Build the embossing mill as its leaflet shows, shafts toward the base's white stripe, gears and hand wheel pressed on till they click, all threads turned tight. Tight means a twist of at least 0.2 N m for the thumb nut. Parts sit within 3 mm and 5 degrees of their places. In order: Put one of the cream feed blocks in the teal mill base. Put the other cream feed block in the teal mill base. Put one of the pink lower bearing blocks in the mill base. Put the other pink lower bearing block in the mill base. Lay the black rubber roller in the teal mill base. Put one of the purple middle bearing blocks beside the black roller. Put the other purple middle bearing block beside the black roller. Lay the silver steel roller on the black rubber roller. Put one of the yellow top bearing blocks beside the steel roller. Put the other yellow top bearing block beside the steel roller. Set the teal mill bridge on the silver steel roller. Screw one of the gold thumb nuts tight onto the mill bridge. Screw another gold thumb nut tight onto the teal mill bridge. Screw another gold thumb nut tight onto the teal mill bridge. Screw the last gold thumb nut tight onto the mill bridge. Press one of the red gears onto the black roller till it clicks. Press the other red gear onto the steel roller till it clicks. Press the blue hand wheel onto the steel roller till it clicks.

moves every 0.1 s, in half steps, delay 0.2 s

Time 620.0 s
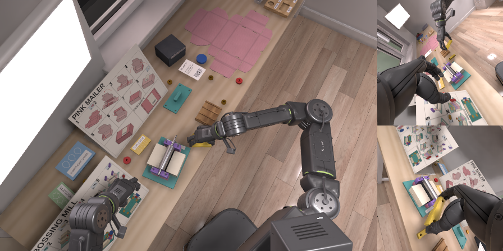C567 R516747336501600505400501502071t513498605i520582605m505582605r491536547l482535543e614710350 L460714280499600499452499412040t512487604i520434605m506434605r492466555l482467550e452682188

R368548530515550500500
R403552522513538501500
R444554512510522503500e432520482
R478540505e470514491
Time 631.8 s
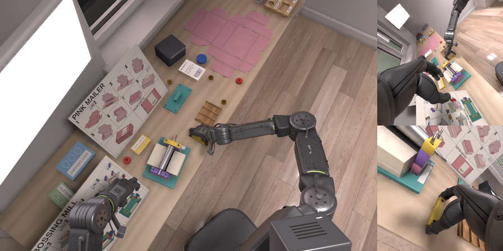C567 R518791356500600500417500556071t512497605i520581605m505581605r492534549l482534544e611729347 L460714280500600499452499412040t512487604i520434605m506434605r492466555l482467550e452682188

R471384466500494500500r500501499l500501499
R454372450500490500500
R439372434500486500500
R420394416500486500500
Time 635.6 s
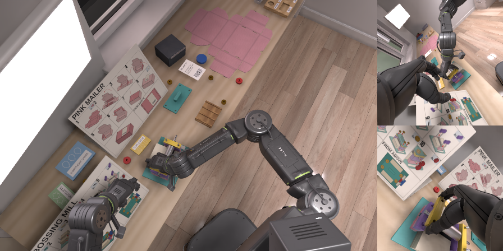C567 R476765313500600500408500539071t513497605i520581605m505581605r492535547l482535543e565714340 L460714280500600499452499412040t512487604i520434605m506434605r492466555l482467550e452682188

R504512500
R502512499
R502514499
R502514499
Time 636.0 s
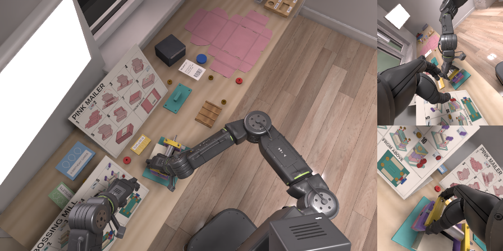C567 R476767313500600500408500539071t513497605i520581605m505581605r492535547l482535543e565716340 L460714280500600499452499412040t512487604i520434605m506434605r492466555l482467550e452682188

R502512499
R502512499
R503512501
R504512500
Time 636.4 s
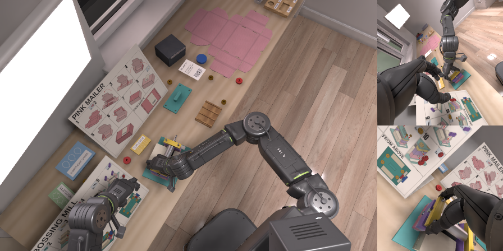C567 R476770313500600500408500539071t513497605i520581605m505581605r492535547l482535543e565717340 L460714280500600499452499412040t512487604i520434605m506434605r492466555l482467550e452682188

R504512500t500520501i500487501r499501500
R504510500
hold
hold
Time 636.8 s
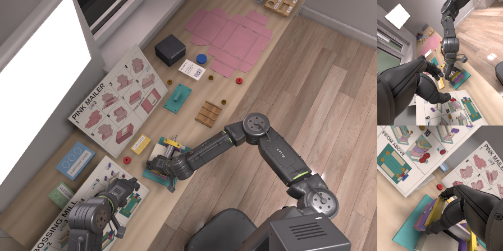C567 R476772313500600500408500539071t513497605i520581605m505581605r492535547l482535543e565719340 L460714280500600499452499412040t512487604i520434605m506434605r492466555l482467550e452682188

hold
R503498501500500500500
hold
hold
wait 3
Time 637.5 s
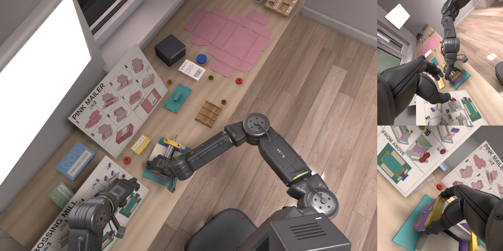C567 R476772314500600500408499539071t513497605i521580606m506581605r491536547l481535543e565719340 L460714280500600499452499412040t512487604i520434605m506434605r492466555l482467550e452682188

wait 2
Rt500518502i499489501m499490500
Rt500508501i499495501m499496500
Rt500499500i500501500m500501500
hold
Rt500499500i500501500m500502500
Rt500499500i500502500m500502500
Rt500497499i500504500m500504500
Rt500496499i500505499m500505500r500499504l500499503
Ri499503499r500499503
Rt500499500r500498505l500499503
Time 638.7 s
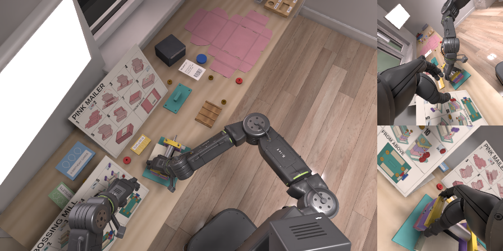C567 R476772314500600500408500539080t513492604i521586605m506585606r491536547l481535543e565719340 L460714280500600499452499412040t512487604i520434605m506434605r492466555l482467550e452682188

Rr500500503
Ri499503499r500500503l501498503
Ri500504499
Ri500504499r500500502l501499502
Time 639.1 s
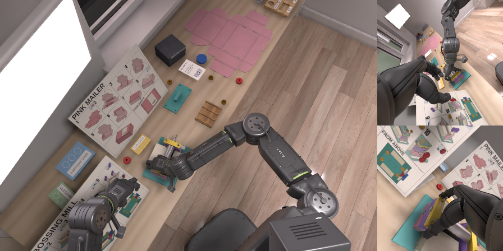C567 R476772314500600500408500539080t513490604i520585606m506588605r491534552l481534547e565719340 L460714280500600499452499412040t512487604i520434605m506434605r492466555l482467550e452682188

Ri500502499l500500501
Rl500500501
Rr500499501
hold
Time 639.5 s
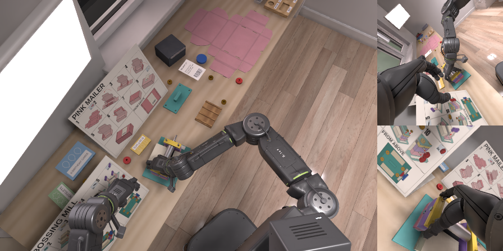C567 R476772314500600500408500539080t513490604i520587605m506588605r491534555l482533549e565719340 L460714280500600499452499412040t512487604i520434605m506434605r492466555l482467550e452682188

hold
R504480500
R507454501i501504499
R528438521i501503499
R556436546
R586450573i500501500e596468545
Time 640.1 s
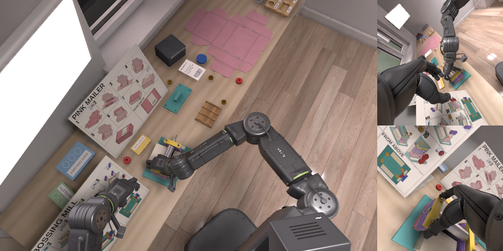C567 R476769314500600500408500539080t513490604i520586605m506588605r491533555l482532550e565717340 L460714280500600499452499412040t512487604i520434605m506434605r492466555l482467550e452682188

R603464588e618472545
R612478595
R615486596497500499500
R615496596
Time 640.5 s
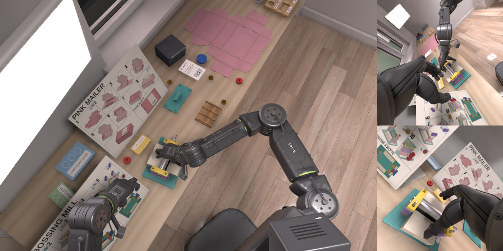C567 R489760324499600501408499539080t513490604i520588605m506588605r491533555l482532550e580712347 L460714280500600499452499412040t512487604i520434605m506434605r492466555l482467550e452682188

R615504598
R612512595e623496495
R609516592e616494487
R592516577e591496484
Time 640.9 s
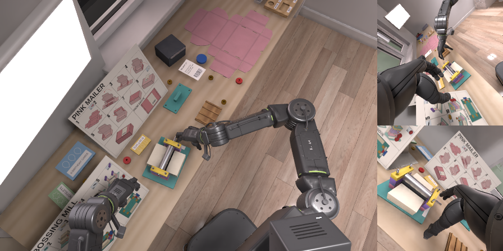C567 R509759341499600500408499539080t513490604i520588605m506588605r491533555l482532550e604711351 L460714280500600500452499412040t512487604i520434605m506434605r492466555l482467550e452682188

R572512559e567498485
R545508536
hold
hold
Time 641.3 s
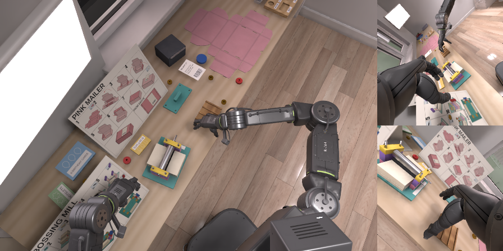C567 R525762356499600499408499539080t513490604i520588605m506588605r491533555l482532550e622710348 L460714280500600499452499412040t512487604i520434605m506434605r492466555l482467550e452682188

hold
R502498499
hold
B502500500
B510497500
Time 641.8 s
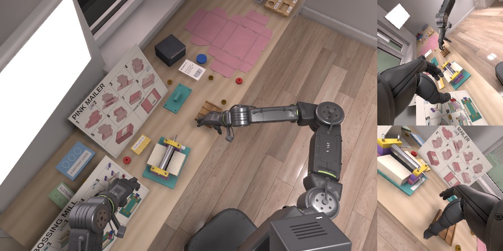C567 R528762358500600499408500539080t513490604i520588605m506588605r491533555l482532550e625710347 L460714280500600499452499412040t512487604i520434605m506434605r492466555l482467550e452682188

B523493501
B535490501
B543489501
B544488501
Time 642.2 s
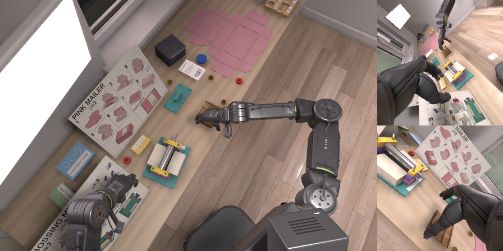C567 R525761363499600500408499539080t513490604i520588605m506588605r491533555l482532550e622710352 L457713285499600500452500412040t512487604i520434605m506434605r492466555l482467550e450682193

B538489502
B527492501
B513497500
hold
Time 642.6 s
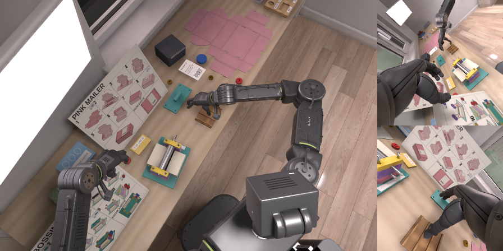C567 R516763381500600499408500538080t513490604i520588605m506588605r491533555l482532550e614710369 L448715304500600499452499412040t512487604i520434605m506434605r492466555l482467550e442682209

hold
hold
hold
hold
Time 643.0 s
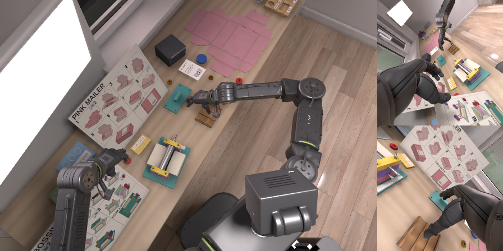C567 R516762381499600500408499538080t513490604i520588605m506588605r491533555l482532550e613710372 L449713303499600500452500412040t512487604i520434605m506434605r492466555l482467550e441682211

hold
hold
R483508518500502500500t499501500i500497501m500499500
R462522546500506500500t499506501i500491501m500493500
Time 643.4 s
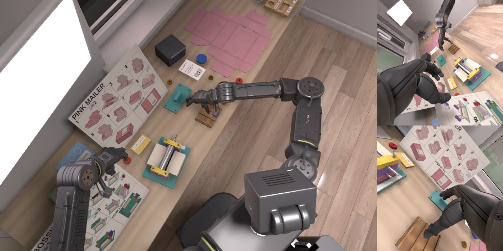C567 R516762382500600499408500538080t513490604i520588605m506588605r491533555l482532550e613710372 L448714304500600499452499412040t512487604i520434605m506434605r492466555l482467550e440682212

R434538577500510500500t500512501i500487501m500489500
R418548596502514499500t500514501i500490500m500489500
R409550606503514501500t500511500i500491499m500489500
R412550601503514501500t500510500i500491500m500488500e382524501
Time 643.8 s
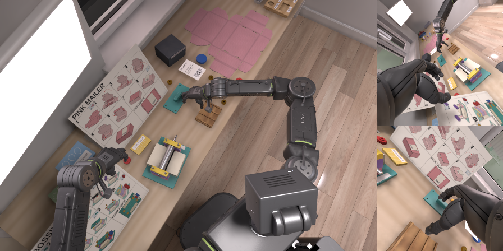C567 R508767391500600499409501542066t513499605i520577606m506580605r491533555l482532550e606712373 L448714304499600499452499412040t512487604i520434605m506434605r492466555l482467550e441682212

R433550579503512501500t500511500i500489500m500488500
R455546553t500503500i500499500m500499500
R479530528t500510499i499495499m500496499r500501498l501501499
R494514511505502502500t500502500i500497500m500497500r500501500l501500500
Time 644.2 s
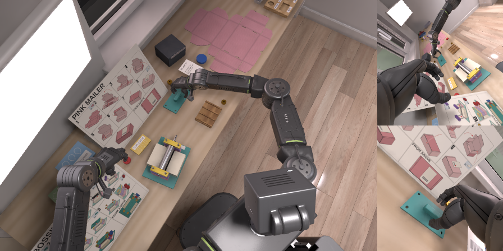C567 R494776408501600498413501549040t513513605i520565606m506566606r491533555l482532550e586717374 L448714304500600499452499412040t512487604i520434605m506434605r492466555l482467550e441682212

Rt500501500i500499500m500498500r500500501
R502500499t501508498i500495499m500494499r500500499l500500499
Rt500500499i500499500m500499500r500499500l500500501
Rt500499500l500500501
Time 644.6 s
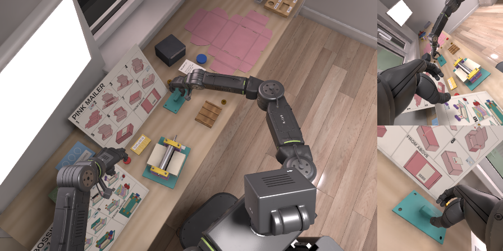C567 R492779410500600500413500550035t513516605i520563605m506564605r491534555l482533550e582719373 L448714304500600499452499412040t512487604i520434605m506434605r492466555l482467550e441682212

Rr500500501l500500501
Ri500501500
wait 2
R502514499e488500496 Le497490503
R501528502498502501500
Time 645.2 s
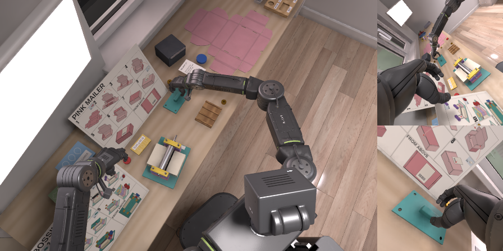C567 R492779410500600501413500550033t513516604i520563605m506562605r492534555l482533550e581719373 L448714304500600499452499412040t512487604i520434605m506434605r492466555l482467550e441682212

R501536502
R502536499
R502532499500500500500
R502526499
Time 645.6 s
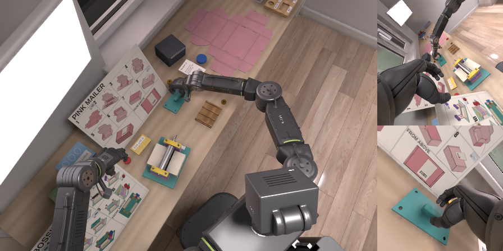C567 R492784411500600500414500550033t513516604i520563605m506563605r492534555l482533550e580720373 L448714304500600499452499412040t512487604i520434605m506434605r492466555l482467550e440681212

R502518499
hold
hold
hold
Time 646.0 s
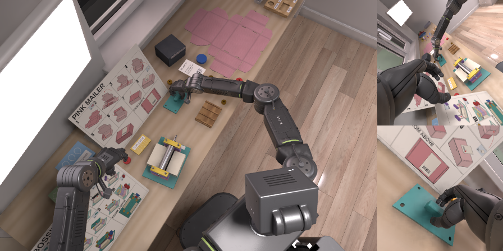C567 R492789411500600499414500550033t513516604i520563605m506563605r492534555l482533550e579722372 L448714304500600499452499412040t512487604i520434605m506434605r492466555l482467550e440681212

hold
hold
R501496497
hold
hold
R501498497
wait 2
Rt500505500i500495500m500495500
hold
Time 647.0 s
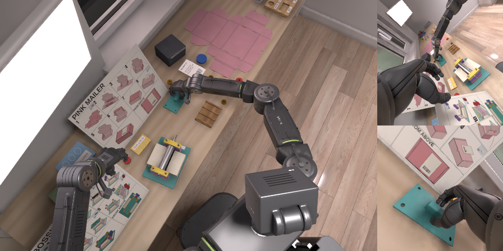C567 R492788410500600500414500550033t513516604i520563605m506563605r492534555l482533550e579723372 L448714304500600499452499412040t512487604i520434605m506434605r492466555l482467550e440681212

Rt500505500i500495500m500495500
Rt500504500i500495500m500495500
Rt500504500i500495500m500495500
Rt500504500i500495500m500495500
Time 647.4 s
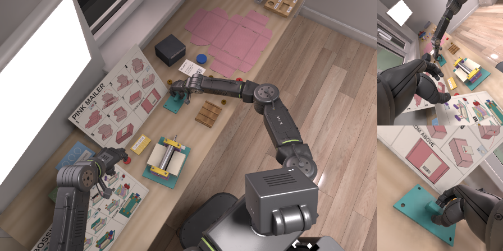C567 R492788410500600500414500550023t513522604i520557605m506557605r492534555l482533550e579723372 L448714304500600499452499412040t512487604i520434605m506434605r492466555l482467550e440681212

Rt500504500i500495500m500495500
Rt500504500i500495500m500495500
Rt500499500i500494500
Rt500506498i499497499m499497498
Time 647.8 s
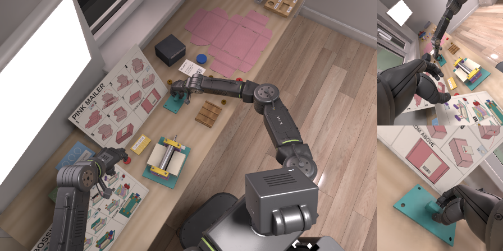C567 R492788410500600500413500550014t513525605i520551606m506551606r492534555l482533550e579723372 L448714304500600499452499412040t512487604i520434605m506434605r492466555l482467550e440681212

Rt501517494i498493497m499493496r500500498l500500498
Rt503527489i498490495m499489494l501500498
Rt503527489i498488495r500500497
Rm499488494l501501498
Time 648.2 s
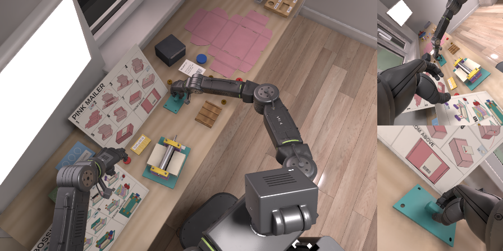C567 R492788410500600500413500550011t513526604i519550605m505550605r492534554l482533549e579723372 L448714304500600499452499412040t512487604i520434605m506434605r492466555l482467550e440681212

Rr500500498l501500498
Rm500488494r500500498l500500498
Rr500500498l500500498
hold
R503484497r500500498l500500498
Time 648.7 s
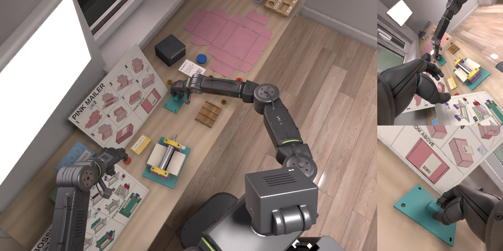C567 R492788410500600500413500550010t512527604i519550605m505550605r492534551l482533546e579723372 L448714304500600499452499412040t512487604i520434605m506434605r492466555l482467550e440681212

R502458495
R498430475500498500500
R494410438500496500500r500501499l500501499
R490402402500494500500
